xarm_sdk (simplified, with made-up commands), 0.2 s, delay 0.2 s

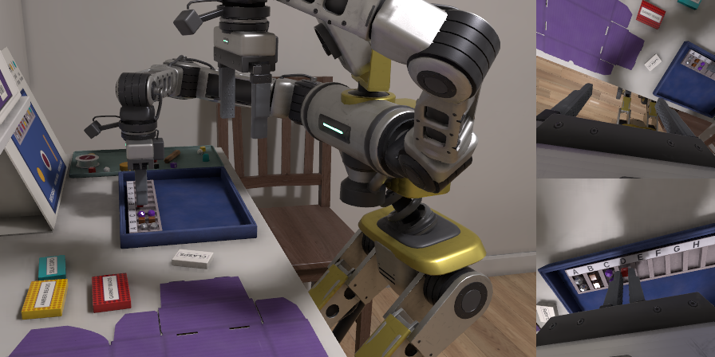R 457 -124 40, 0 0 -100, -18 -98 0, 11. L 378 205 263, 0 0 -100, 0 -100 0, 110. Base. Camera 674 960 456, -39 -86 -33, -92 40 2
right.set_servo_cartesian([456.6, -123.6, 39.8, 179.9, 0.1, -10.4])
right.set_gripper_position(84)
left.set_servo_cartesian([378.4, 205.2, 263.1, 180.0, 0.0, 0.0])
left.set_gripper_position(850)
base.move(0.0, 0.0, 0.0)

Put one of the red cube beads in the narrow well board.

right.set_servo_cartesian([456.3, -123.7, 34.6, 179.9, 0.1, -10.0])
right.set_gripper_position(0)
base.move(-0.1, 0.0, 0.0)
